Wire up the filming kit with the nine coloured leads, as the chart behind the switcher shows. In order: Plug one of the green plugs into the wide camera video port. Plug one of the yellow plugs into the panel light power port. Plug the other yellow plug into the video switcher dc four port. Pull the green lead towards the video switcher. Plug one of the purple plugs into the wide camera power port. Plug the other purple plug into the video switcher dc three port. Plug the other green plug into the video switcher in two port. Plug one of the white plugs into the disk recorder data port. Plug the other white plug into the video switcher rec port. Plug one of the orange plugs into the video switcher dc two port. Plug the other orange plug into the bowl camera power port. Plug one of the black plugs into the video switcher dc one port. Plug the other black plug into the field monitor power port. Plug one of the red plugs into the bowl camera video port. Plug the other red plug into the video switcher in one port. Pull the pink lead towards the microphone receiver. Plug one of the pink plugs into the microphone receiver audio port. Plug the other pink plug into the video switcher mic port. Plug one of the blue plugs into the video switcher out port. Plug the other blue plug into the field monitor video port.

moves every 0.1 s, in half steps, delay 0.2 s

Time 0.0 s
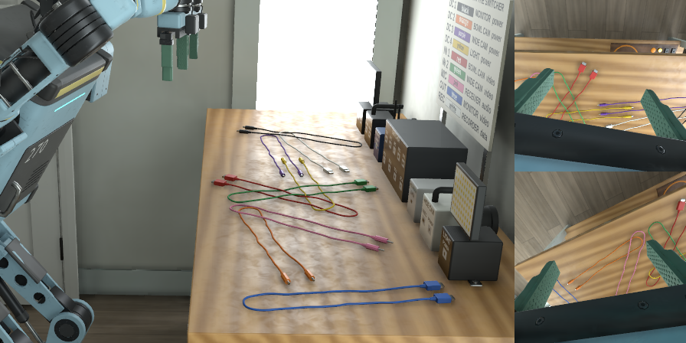C519 R461582643501600500518500598110e425551579 L461592725501600501517499599110e413543785

hold
Le509510506
Le524526516
L502500502e533538520
Le535540520
Le534540516
Le532538513
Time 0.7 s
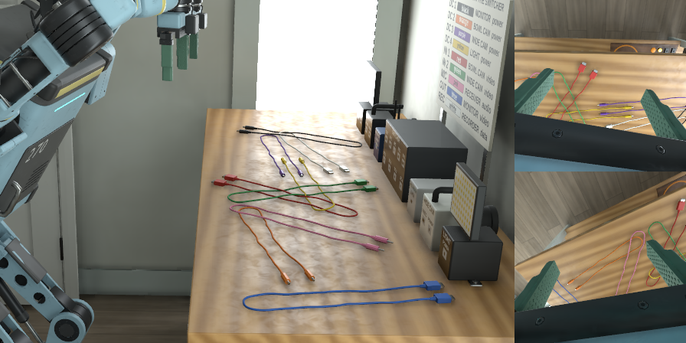C519 R461582643501600500518500598110e425551579 L461592725500600501518499598110e417548788

L500500502500498500500e531538511
Le531536509
L500500502e529536507
Le528534505
L502500500e528534503
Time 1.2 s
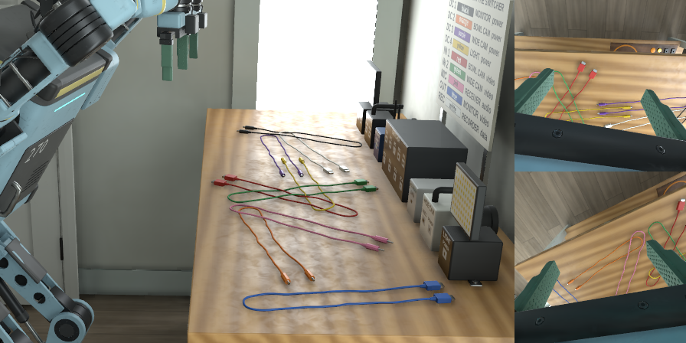C519 R461582643501600500518500598110e425551579 L461592725500600501517499599110e427560791

L502500500500498498500e528532501
L500500502e526532500
Le527532498
Le527532494
L502500500e526528492
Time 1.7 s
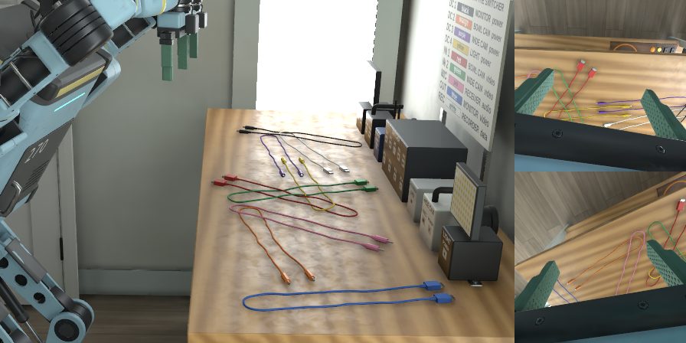C519 R461582643501600500518500598110e425551579 L461592725501600501517499599110e433567792

Le512516498
hold
hold
R511506484505516497492 L525502496494494489495
R526514464507532493484 L556504493486488473490e481500517
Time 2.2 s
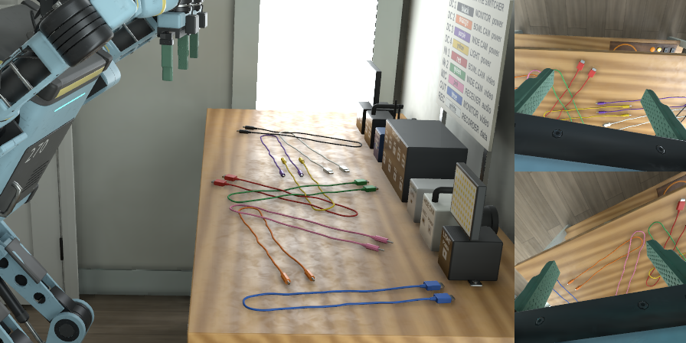C519 R461582643501600500518500598110e425551579 L461592725501600501517499599110e437572791

R538524439512552490500 L592500495479486454500e467498525
R545532422516566486492 L619488501476484437495
R550542405523580484500e469548406 L639468517476486423500
R550548393527586484492e460558400 L647444530480492412495
R545554388529590486500e455568403 L637422541487498407500
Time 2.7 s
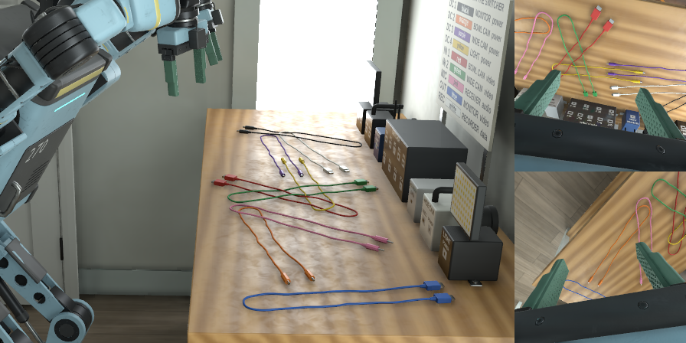C519 R470588628511599508557487581086e421555567 L483590725538592487508511599095e432573795

R535556388528590488492e448572410 L614406547495504406495
R525558387530590489500 L584396546505512406500
R515560387532588489492 L556394542516516405495
R504562387534588487500 L524400528525520409500
R494566388536588488492 L497412516533522412495
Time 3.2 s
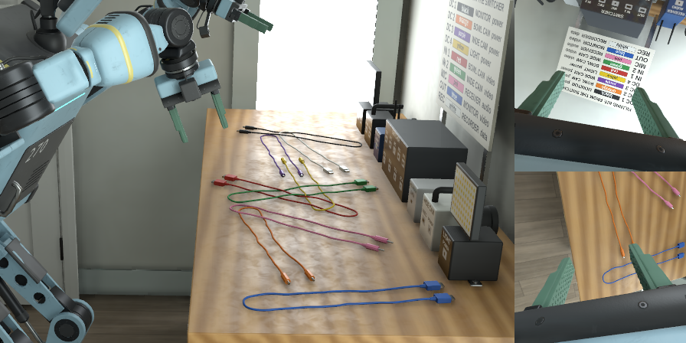C519 R480604595537592516593463499062e404576539 L514565737594526478523501597080e421586806

R481564392540586488500 L474430498540526417500
R472562398542584489492 L456454483545528424495
R464558409540578488500 L440486468547530435500
R460552421538570490500 L434512459548532445500
R464540437532556491492 L440522460539530458495
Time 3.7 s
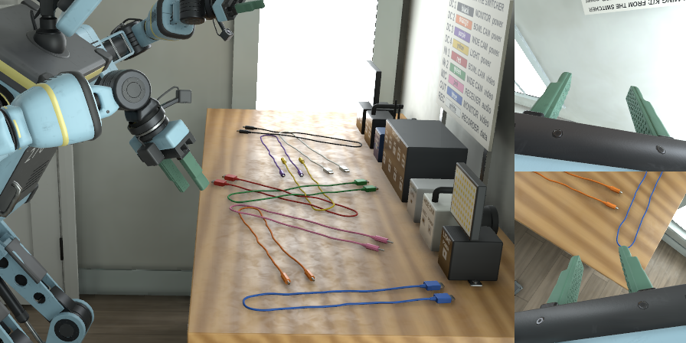C519 R476620569556582512562468428046e382590527 L509550736586474457528453584070e412594811

R474524461521536493500 L456526470527524474500
R481516479513522496500 L467526476519518485500
R485512483511518496500 L471526477516516486500
R485512483511518496500 L471522477516516486500
R483512483511518498500 L471522479514516486500
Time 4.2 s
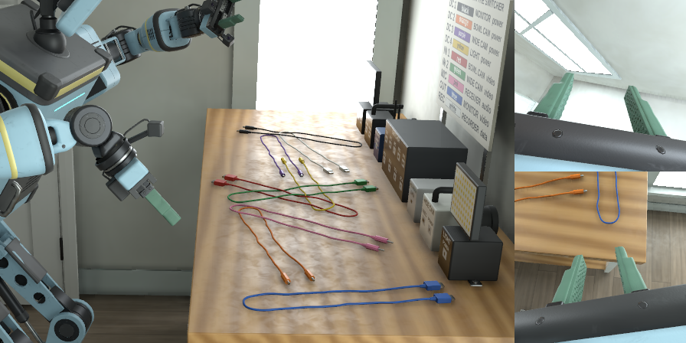C519 R468628557565576506527484405038e363599524 L496556728565468431527424560065e405600813

R483512483511518498500 L471524479516514486500
R481514481513520496492 L465538476528514480495
R475516478517524493500 L457568469549516463500
R475514480515522492500 L457594469567514452495
R486508490509512497500 L467612478576510448500
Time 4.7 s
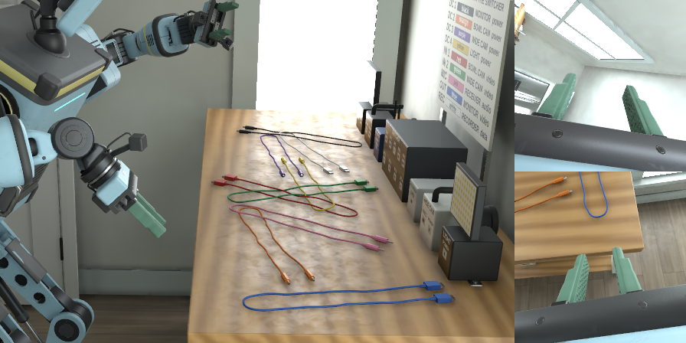C519 R463632551570572502506496400030e352602525 L486567720547478414516407533060e402603814

R496502497 L485622495579506450495
L500628510580504454500
R500500500500500500500 L512630526584502457495
L521628546586498459500
L530622566587494464495
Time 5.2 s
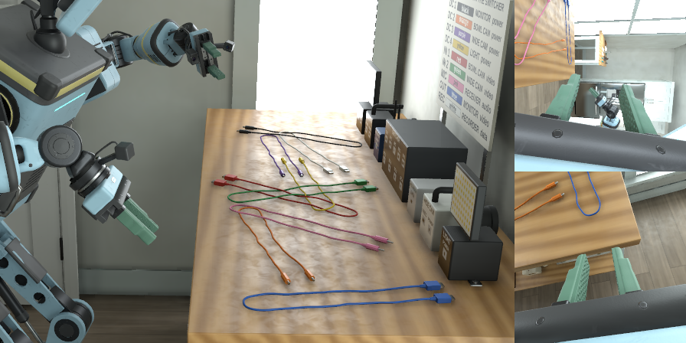C519 R461633550571571501501500400030e349603526 L482596719540520410476408469045e399604814

L539614585586490468500
L543596598583488473495
L542578602579484477500
L535554593566484480495
L526534577551486486500
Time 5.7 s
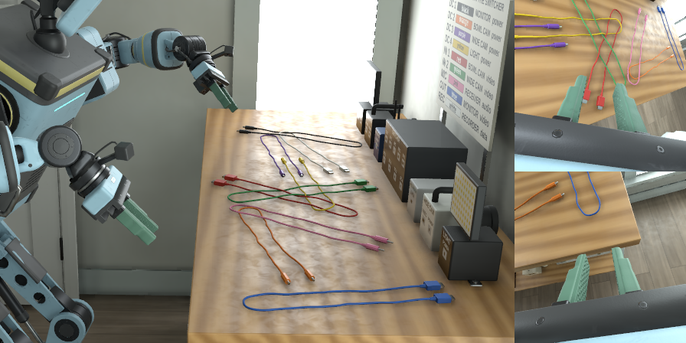C519 R461633550571571501501500400030e349603526 L491626740557563448460466415035e397605815

L516518553534490491500
L508506524
L503502507504498499500
hold
hold
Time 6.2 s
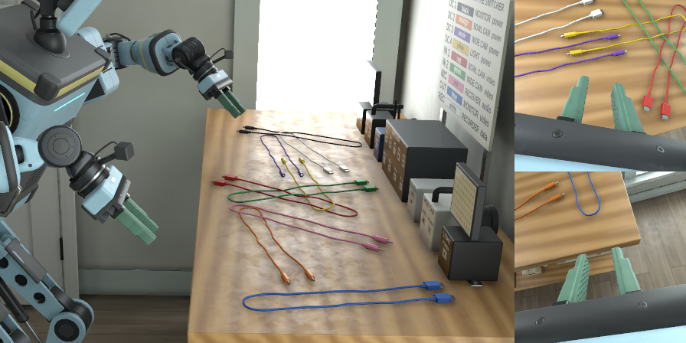C519 R461633550571571501501500400030e349603526 L496633755567570476466500406030e397605815

hold
L500500498e502510498
Le505516497
L500500498
L500498498e503514496
Re500504500 Le503518496
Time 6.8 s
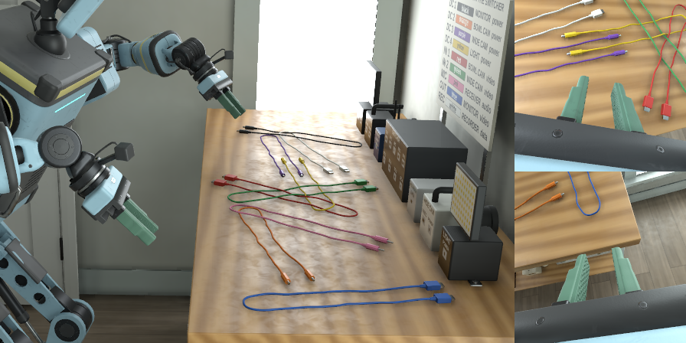C519 R461633550571571501501500400030e349603526 L496633755567570476466500406030e397607815

L500500498e505520497
L500504498500500502500e504520499
L500498498e507516497
Le505518497
Le503524496
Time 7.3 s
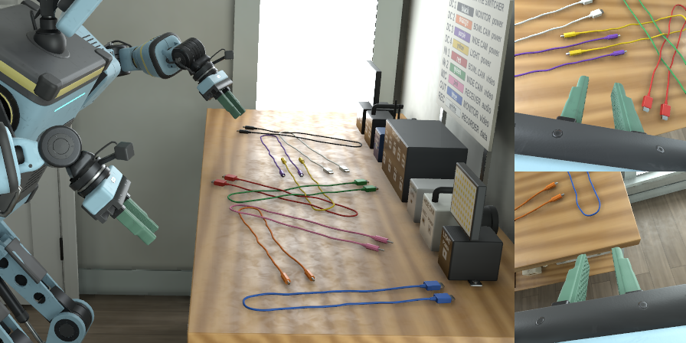C519 R461633550571571501501500400030e349604526 L496633755567571476466500406030e399612814

L500500498e505528495
Le505530495
L500500498498502500500e505532493
Le506538491
L502500500500500500500e512538488
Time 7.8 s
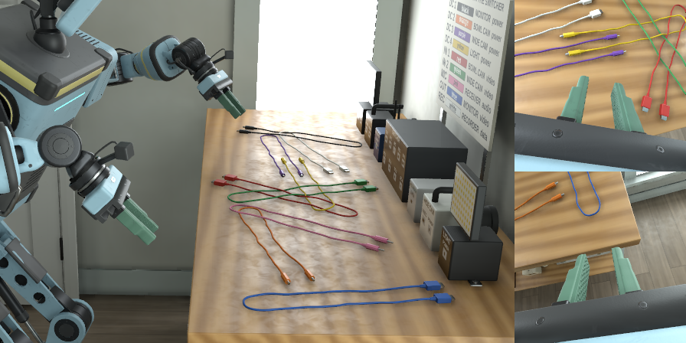C519 R461633550571571501501500400030e349604526 L496633755567571477467500406030e400619812

L502500498e514542486
Le515548482
Le516554476
Le513542480
hold
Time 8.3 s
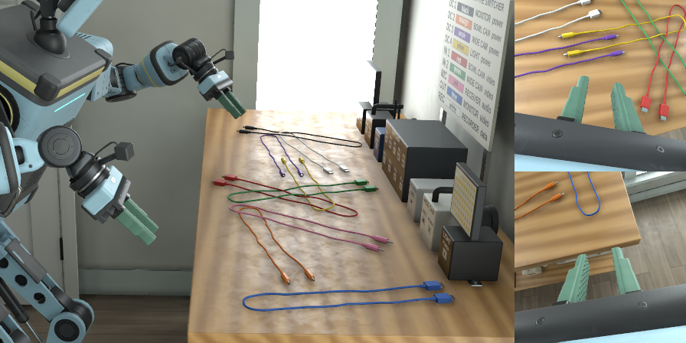C519 R461633550571571501501500400030e349604526 L496633755567571476466500406030e404632808

hold
hold
hold
E503492
E511473
E520452
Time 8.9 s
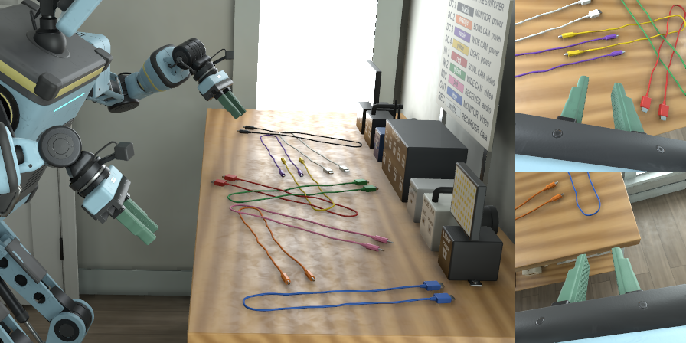C519 R461633550571571501501500400030e349604526 L496633755567571476466500406030e405634807

E523445
E517457
hold
hold
hold
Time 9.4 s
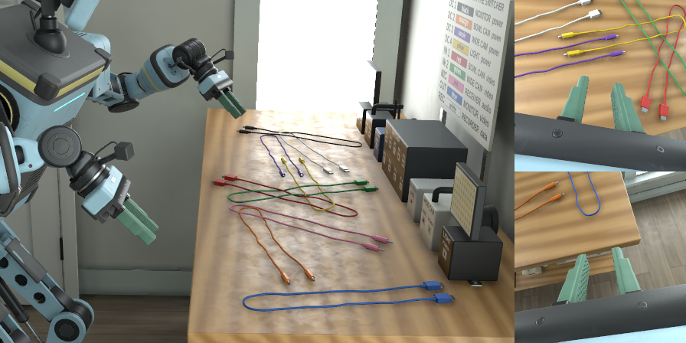C519 R461633550571571501501500400030e349604526 L496633755567571476466500406030e404634807

hold
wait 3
B503503502
B510508506
B518514510
B525520514
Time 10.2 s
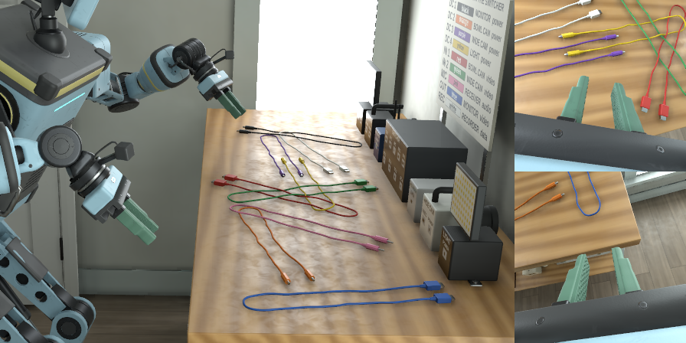C519 R461633550571571501501500400030e350604526 L496633755567571476466500406030e405634807

B531526518
B536530521
B540534524
B542536525
B543537526
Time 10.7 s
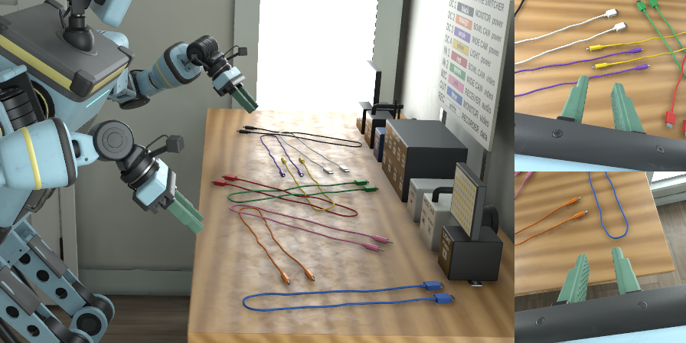C519 R483633565571571505507500400030e374604535 L506633772568571480472500404030e413634819

B543536526
B542535525
B539533523
B535530521
B530526518
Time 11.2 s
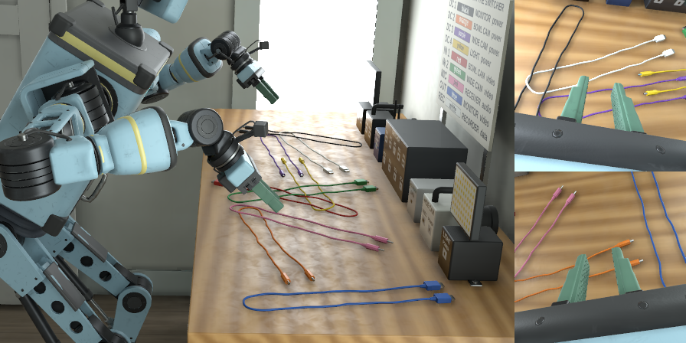C519 R522633596569571512517500401030e419604557 L524633805570571487482500402030e426634843

B524520514
B518514510
B510508506
hold
hold
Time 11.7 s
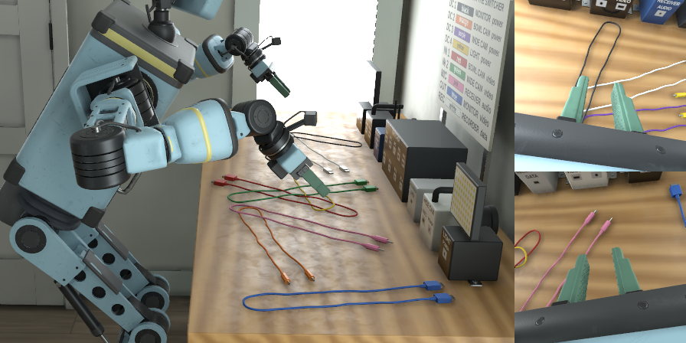C519 R542633615569571516522500403030e438604568 L531633823570571491487500401030e431634854

hold
hold
hold
hold
hold
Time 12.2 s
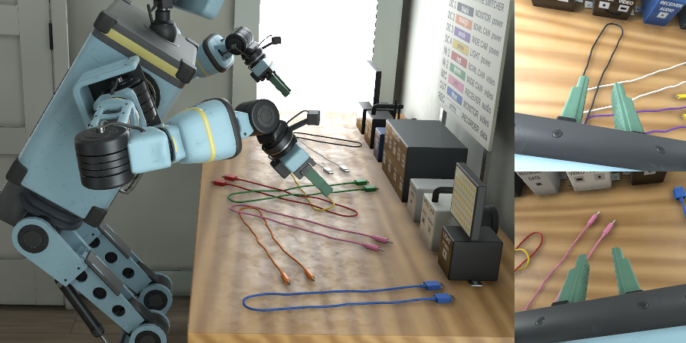C519 R541633615569571516523500403030e438604568 L531633823570571491488500401030e431634854

E500501
E486514
E459538
E429565
E412581
E417576
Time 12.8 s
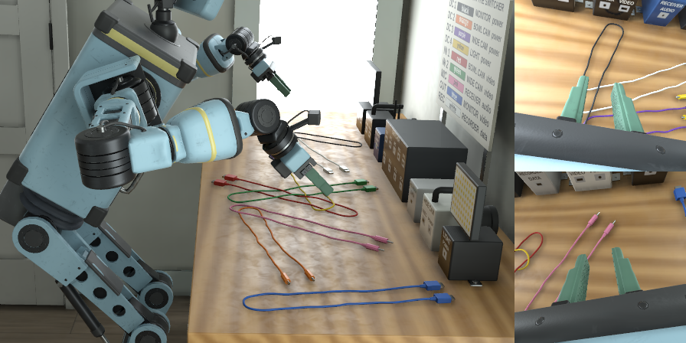C519 R541633615569571516523500403030e438604568 L531633823570571491488500401030e431634854

E442553
hold
hold
hold
hold
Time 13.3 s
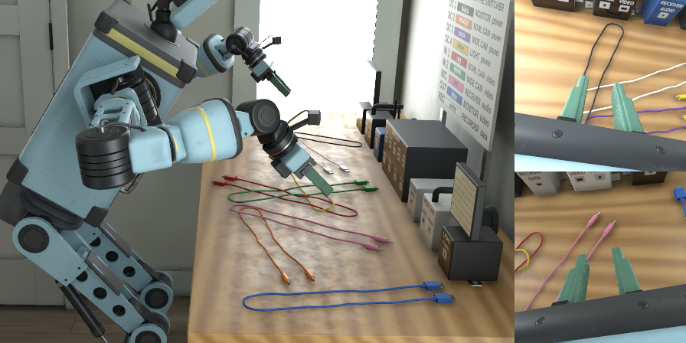C519 R541633615569571516523500403030e438604568 L531633823570571491488500401030e431634854

hold
hold
R505500514500500500517
R511502532
R516504555
R521502573
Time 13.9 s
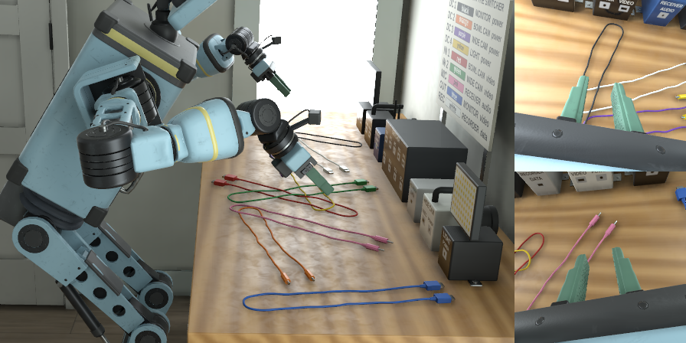C519 R542633617569571516523500403038e439603568 L531633823570571491488500401030e431634854

R528502593500498500500
R531502609
R529500617e616466539
R521500621e616464549
R511500621e612464561
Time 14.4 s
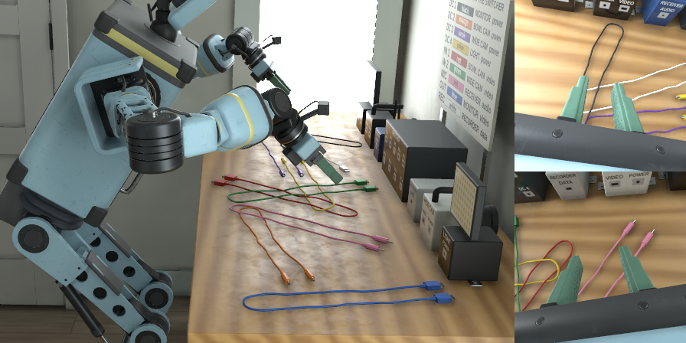C519 R550634644569571517524500403047e466596574 L531633823570571491488500401030e431634854

R503502620
R493504622500498500500
R487504620e594480588
R487506622e590476598
R495506622
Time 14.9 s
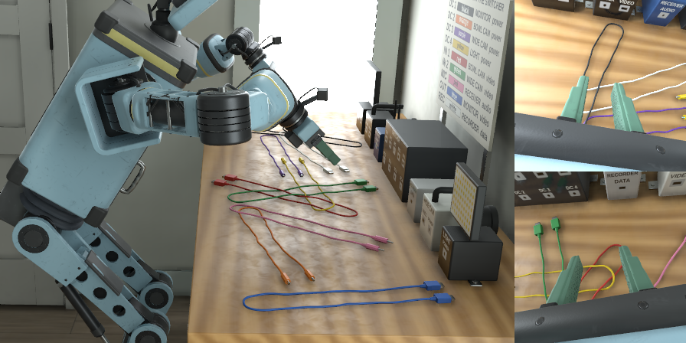C519 R550634677569571517524500403047e494588593 L531633823570571491488500401030e431634854

R511514619500498502500
R529520611e562506607
R542524596e548512596
R547530578e535516580
R540534558500498498500
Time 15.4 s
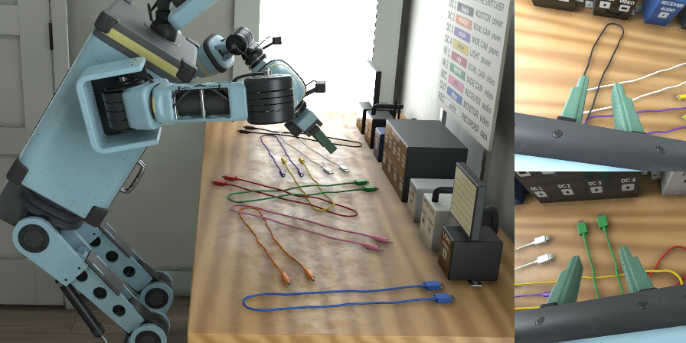C519 R554638707568571517525500403047e512588622 L531633823570571491488500401030e431634854

R528538537
R517530521
R510526508
R504514504
hold
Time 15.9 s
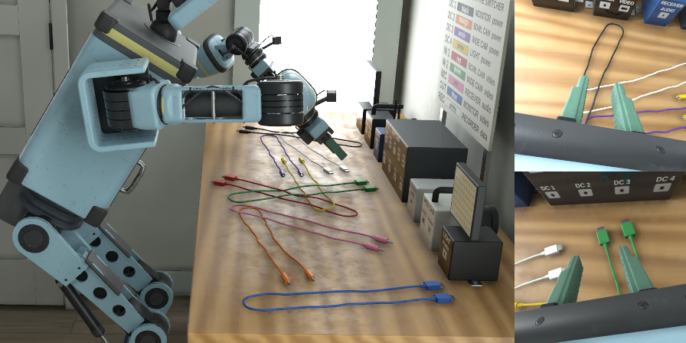C519 R561647717568571518525500403047e516593632 L531633823570571491488500401030e431634854

hold
hold
R500500498
hold
R500500498
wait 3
R510506500500498500488
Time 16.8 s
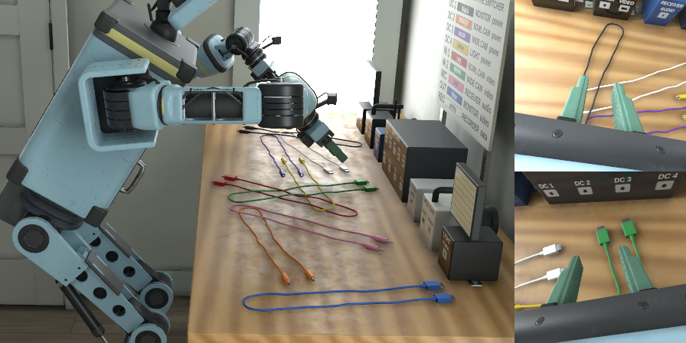C519 R561647717568571518525500403047e516594632 L531633823570571491488500401030e431634854

R522514503500496500500
R538526506500494500500
R546534510502492500500e504516510
R548542510502492500500
R544544510500494500500
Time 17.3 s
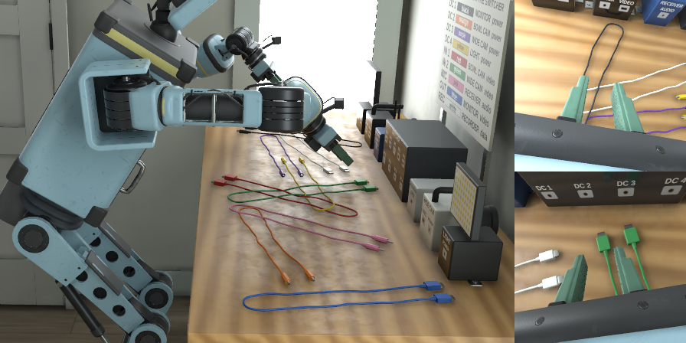C519 R567651718568571520529500404035e516596632 L531633823570571491488500401030e431634854

R532542507500496500500
R522536505
R512526502
R506516502
R502508500
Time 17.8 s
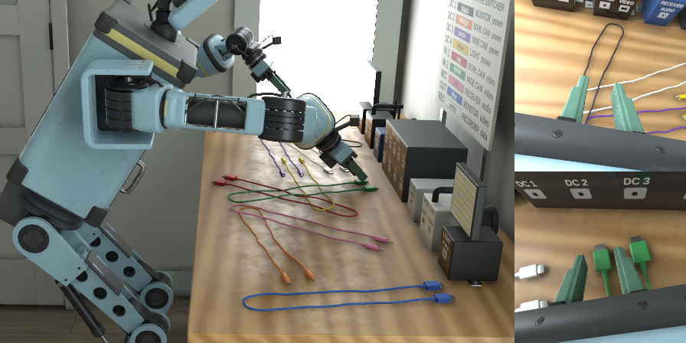C519 R576663720567571523532500405035e517604636 L531633823570571491488500401030e431634854

R500504500500498500500
R500500500
hold
hold
hold
hold
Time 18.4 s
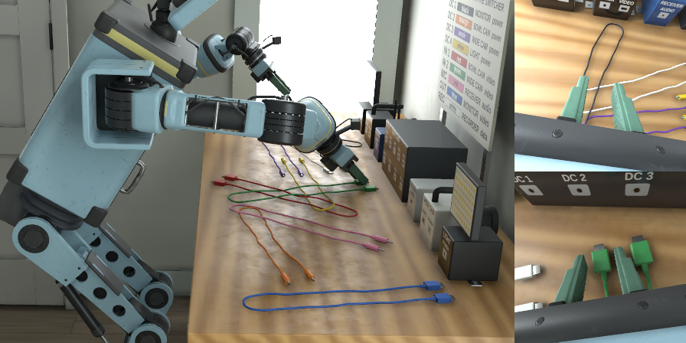C519 R577664720566571524533500406035e517604636 L531633823570571491488500401030e431634854

R500500502
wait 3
R500502500
R500506500
R500510500
R500512500
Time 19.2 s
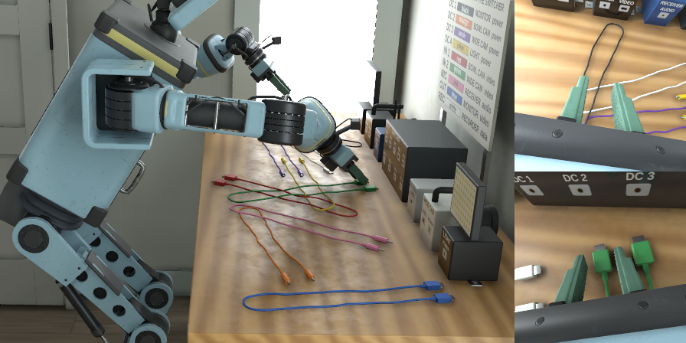C519 R577664720566571524533500406035e517604637 L531633823570571491488500401030e431634854

R500512500
R500500500
hold
hold
hold
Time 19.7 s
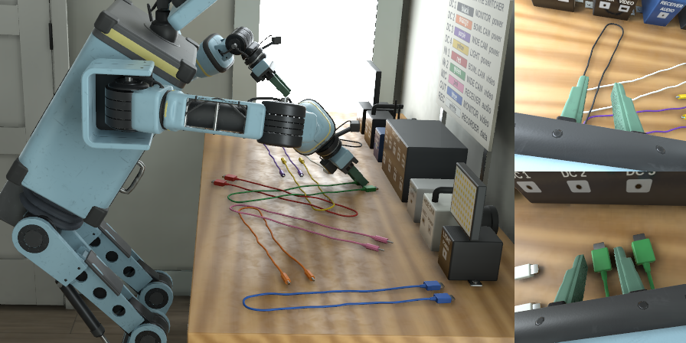C519 R577665720567571524533500406035e517605637 L531633823570571491488500401030e431634854

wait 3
R500502500500500500465
hold
hold
R498502502500500500500
hold
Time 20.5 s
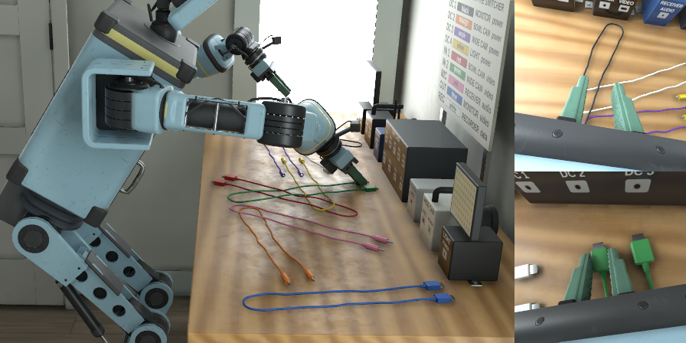C519 R577665720567571524533500406020e517605637 L531633823570571491488500401030e431634854

hold
hold
R496486498
R490470496
R484446493
R479430487e495454478
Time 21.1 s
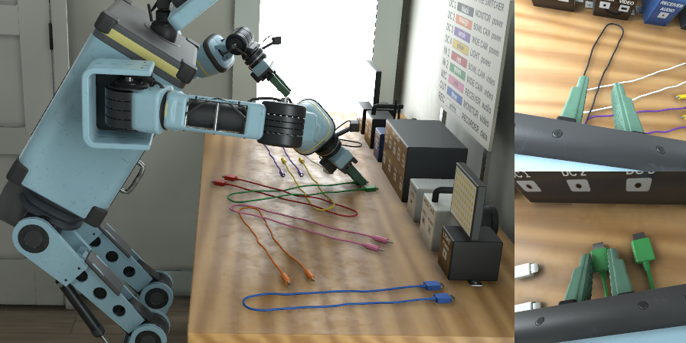C519 R576664720566571524533500406020e517605636 L531633823570571491488500401030e431634854

R479408471500502500500e489440466
R484396455500504500500e482436451
R495394438500506500500
R503402428500508502500
R507408418500510500500
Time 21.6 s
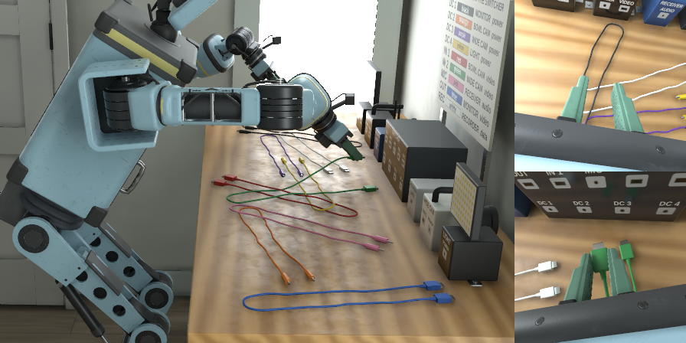C519 R571641712567570523531500405020e514590625 L531633823570571491487500401030e431634854

R508418410498510500500e463460438
R508434398498510500500e455468430
R509454386500512500500e451484426
R507482380500512500500e449504424
R509502376500514500500e447514426
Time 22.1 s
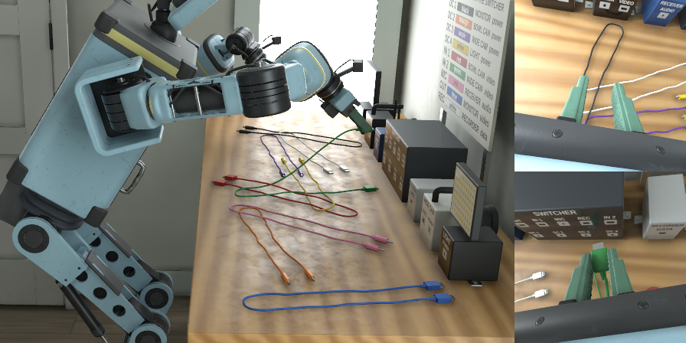C519 R573619688569571516523500403020e503581606 L531633823570571491487500401030e431634854

R509528380500514500500
R509546386500512500500
R506568398500510500500
R506584410500510500500
R507594420500510500500e467538469
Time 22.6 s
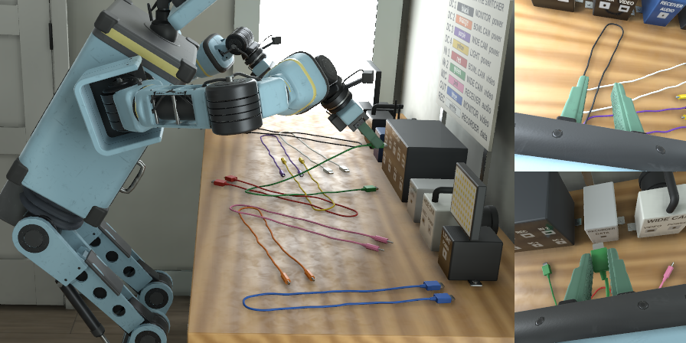C519 R575623659570571509512500401020e492587591 L531633823570571491487500401030e431634854

R515594429500508500500e477532479
R530584449
R543570472500502500500
R548552492
R544540500
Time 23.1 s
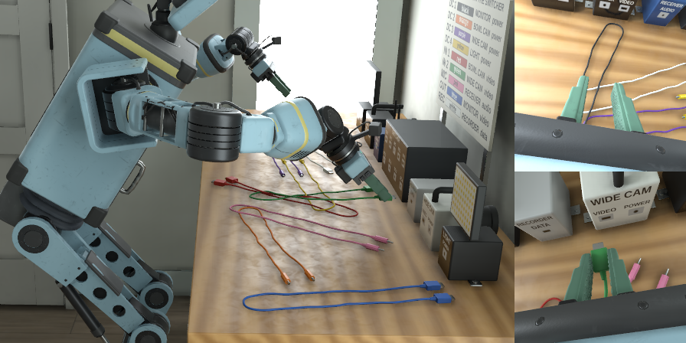C519 R579647639571571504505501400020e485597584 L531633823570571491487500401030e431634854

R532526501
R520514501
R510506500
hold
hold
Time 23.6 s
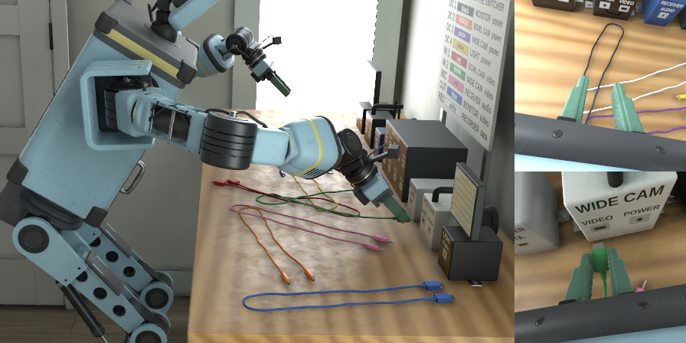C519 R589656638570571504505500400020e491601589 L531633823570571491488500401030e431634854

hold
R510498494500502500500
R520498491500502502500
R522498493
R520498497e513492513
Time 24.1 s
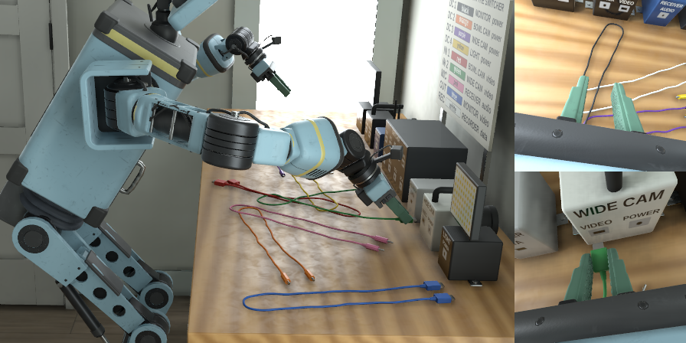C519 R591656637570571503504500400020e492601590 L531633823570571491488500401030e431634854

R518500501
R516500501
R512500500
hold
R508500500498500498500
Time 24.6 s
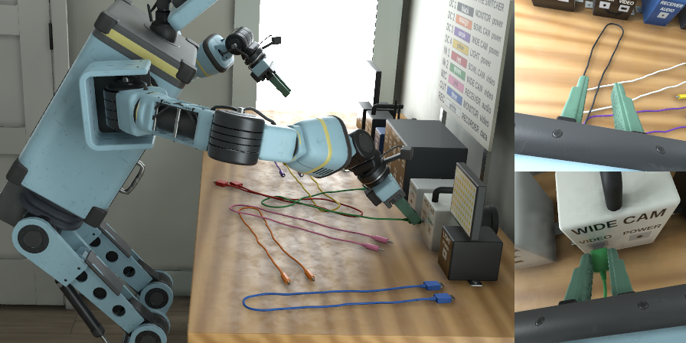C519 R594656637569572503504500400020e494600592 L531633823570571491488500401030e431634854

hold
hold
R514500501
R520500501
R524500501
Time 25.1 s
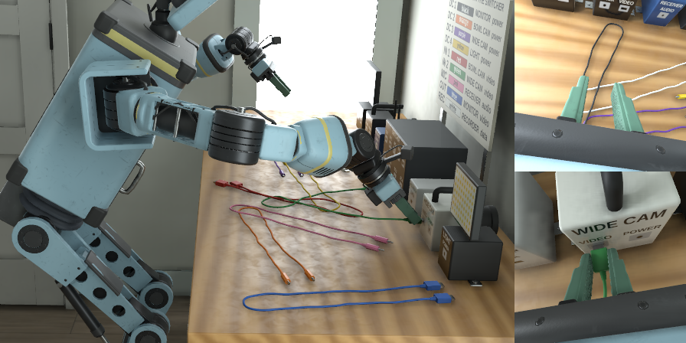C519 R594656637569572502504500400020e495600593 L531633823570571491488500401030e431634854

R528500501
hold
hold
R512500500
R506500500
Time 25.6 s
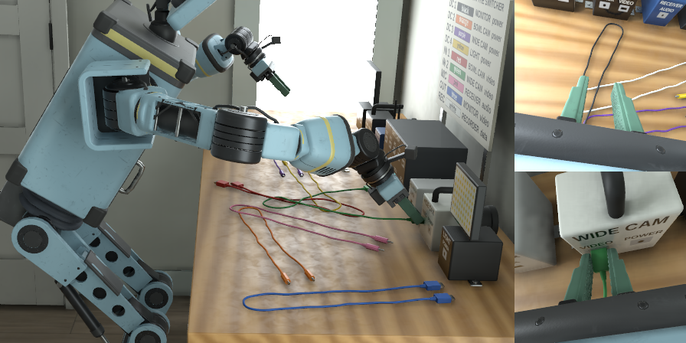C519 R596656637568573502503500400020e496600594 L530633823570571491488500401030e431634854

R502500500
R498500500
hold
hold
hold
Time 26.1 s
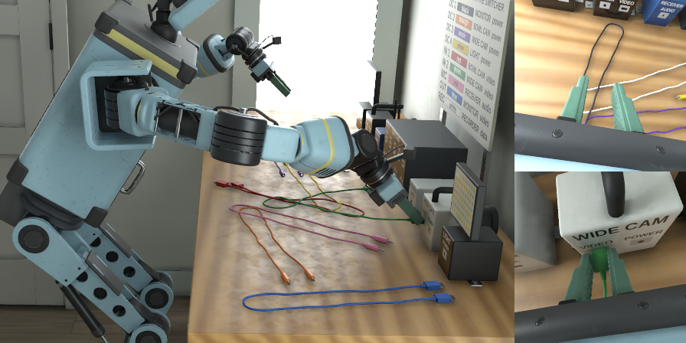C519 R596656637570572502504500400020e495601593 L531633823570571491488500401030e431634854

hold
R498500500500500500512
hold
R498498500
hold
R494494500
R482484499
